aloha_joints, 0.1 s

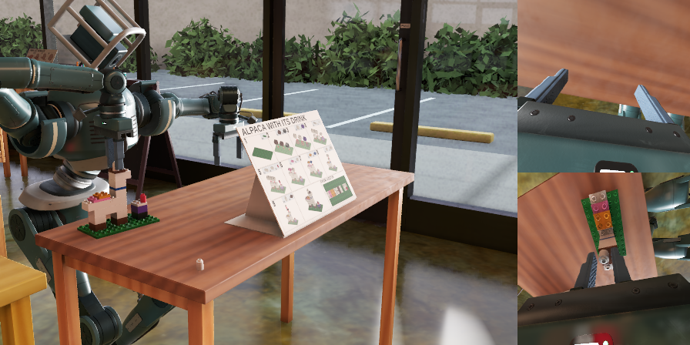R joints 136 47 -111 131 -57 82 -5, 298 -159 172, -1 0 -100, -99 16 1, 24. L joints 147 97 -133 138 96 -104 44, 269 351 92, -1 0 -100, 0 -100 0, 110. Torso joints 220. Base. Camera 1400 -1108 503, -55 80 -24, 82 57 1
[2.572, 1.699, -2.329, 2.408, 1.681, -1.820, 0.769, 1.00, 2.378, 0.828, -1.943, 2.293, -1.000, 1.429, -0.084, 0.22, 0.220, 0.000, 0.000, 0.000]

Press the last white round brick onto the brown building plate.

[2.572, 1.700, -2.330, 2.409, 1.679, -1.820, 0.769, 1.00, 2.387, 0.828, -1.932, 2.284, -0.985, 1.442, -0.089, 0.22, 0.220, 0.000, 0.000, 0.000]
